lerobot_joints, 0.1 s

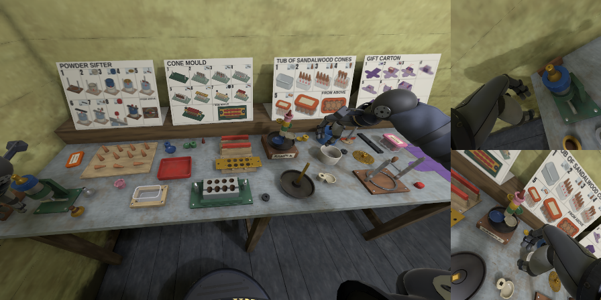R joints 48 78 -35 108 70 -72 27, 523 -422 178, 0 0 -100, 100 -1 0, 28, tips 15 26 124, 24 68 125, 6 68 125, -10 40 66, -21 39 59. L joints 119 95 -123 115 -133 104 -66, 373 585 123, 4 10 -99, 11 -99 -10, 29, tips 15 -25 124, 24 -69 125, 6 -69 125, -10 -40 66, -21 -39 59. Torso joints 615. Base. Camera 131 -8 549, 71 -7 -70, -10 -100 0
{"right_j1.pos": 47.8, "right_j2.pos": 78.3, "right_j3.pos": -35.1, "right_j4.pos": 107.8, "right_j5.pos": 70.4, "right_j6.pos": -71.5, "right_j7.pos": 26.5, "right_grip.pos": 29, "right_thumb_x.pos": 14.6, "right_thumb_y.pos": 25.6, "right_thumb_z.pos": 124.2, "right_index_x.pos": 23.8, "right_index_y.pos": 68.0, "right_index_z.pos": 125.4, "right_middle_x.pos": 6.3, "right_middle_y.pos": 68.4, "right_middle_z.pos": 125.1, "right_ring_x.pos": -10.2, "right_ring_y.pos": 40.3, "right_ring_z.pos": 66.2, "right_little_x.pos": -21.4, "right_little_y.pos": 38.7, "right_little_z.pos": 59.4, "left_j1.pos": 119.4, "left_j2.pos": 94.6, "left_j3.pos": -123.1, "left_j4.pos": 115.4, "left_j5.pos": -133.2, "left_j6.pos": 104.4, "left_j7.pos": -65.8, "left_grip.pos": 30, "left_thumb_x.pos": 14.5, "left_thumb_y.pos": -25.4, "left_thumb_z.pos": 124.4, "left_index_x.pos": 23.8, "left_index_y.pos": -69.1, "left_index_z.pos": 125.3, "left_middle_x.pos": 5.9, "left_middle_y.pos": -69.3, "left_middle_z.pos": 125.4, "left_ring_x.pos": -9.8, "left_ring_y.pos": -40.2, "left_ring_z.pos": 65.8, "left_little_x.pos": -21.0, "left_little_y.pos": -39.0, "left_little_z.pos": 59.3, "t1.pos": 614.7, "forward.pos": 0.0, "left.pos": 0.0, "turn_left.pos": 0.0}

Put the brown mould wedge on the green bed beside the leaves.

{"right_j1.pos": 47.8, "right_j2.pos": 78.2, "right_j3.pos": -35.1, "right_j4.pos": 107.8, "right_j5.pos": 70.3, "right_j6.pos": -71.6, "right_j7.pos": 26.5, "right_grip.pos": 28, "right_thumb_x.pos": 14.0, "right_thumb_y.pos": 26.3, "right_thumb_z.pos": 124.2, "right_index_x.pos": 23.9, "right_index_y.pos": 68.0, "right_index_z.pos": 125.4, "right_middle_x.pos": 6.3, "right_middle_y.pos": 68.4, "right_middle_z.pos": 125.1, "right_ring_x.pos": -10.2, "right_ring_y.pos": 40.2, "right_ring_z.pos": 66.3, "right_little_x.pos": -21.1, "right_little_y.pos": 38.5, "right_little_z.pos": 59.4, "left_j1.pos": 117.2, "left_j2.pos": 96.1, "left_j3.pos": -121.5, "left_j4.pos": 106.8, "left_j5.pos": -136.1, "left_j6.pos": 96.8, "left_j7.pos": -73.2, "left_grip.pos": 30, "left_thumb_x.pos": 14.8, "left_thumb_y.pos": -26.1, "left_thumb_z.pos": 124.5, "left_index_x.pos": 23.8, "left_index_y.pos": -69.2, "left_index_z.pos": 125.3, "left_middle_x.pos": 5.9, "left_middle_y.pos": -69.3, "left_middle_z.pos": 125.3, "left_ring_x.pos": -9.9, "left_ring_y.pos": -40.2, "left_ring_z.pos": 65.7, "left_little_x.pos": -21.6, "left_little_y.pos": -38.7, "left_little_z.pos": 59.4, "t1.pos": 614.7, "forward.pos": 0.0, "left.pos": 0.0, "turn_left.pos": 0.0}
